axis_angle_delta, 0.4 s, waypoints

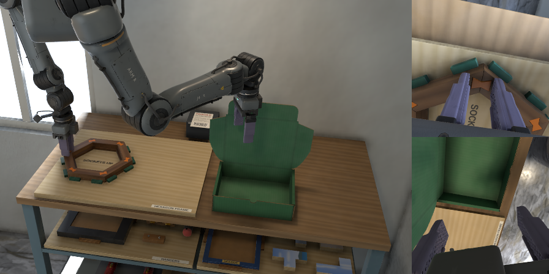R 463 13 271, 0 0 -100, 0 -100 0, 94. L -89 323 58, 0 0 -100, 36 93 0, 30. Base. Camera 64 -1164 1007, 20 83 -53, 98 -21 3

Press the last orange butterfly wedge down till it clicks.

right position: 0.0 0.0 0.0
left position: 0.1 0.0 1.1; rotation: -0.31 -0.95 -0.02 0.1
base: 0.0 0.0 0.0
